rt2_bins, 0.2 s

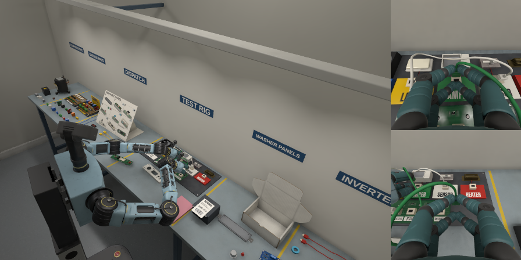R 621 -28 136, 72 16 -67, 21 -98 0, 0, tips 19 -8 131, 19 8 132, -19 5 131, -19 -4 131. L 695 150 83, 76 11 -64, 16 -99 2, 1, tips 19 9 131, 19 -8 130, -19 -5 132, -19 5 132. Base. Camera -41 -960 1219, 51 65 -57, 81 -59 5

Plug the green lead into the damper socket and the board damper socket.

0 128 128 128 128 128 127 255 128 128 128 128 128 128 128 128 128 128 128 128 128 128 127 128 128 128 255 128 128 128 128 128 128 128 128 128 128 128 128 128 128 128
